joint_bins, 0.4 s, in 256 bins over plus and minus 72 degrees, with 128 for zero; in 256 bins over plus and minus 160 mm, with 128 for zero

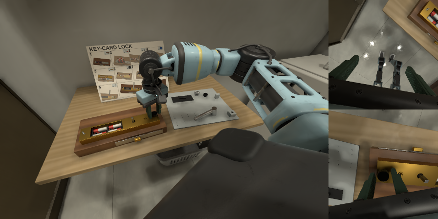R joints 127 52 -94 108 -86 90 -121, 499 -254 91, 0 0 -100, 4 100 0, 36. L joints 154 39 -89 113 -58 100 -104, 404 154 283, 0 0 -100, 0 -100 0, 110. Torso joints 345. Base. Head -40 43. Camera 198 -54 450, 55 -47 -69, -65 -76 0

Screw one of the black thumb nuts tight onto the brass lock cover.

131 128 126 128 129 127 186 34 129 128 128 127 129 129 128 255 125 128 128 128 128 128
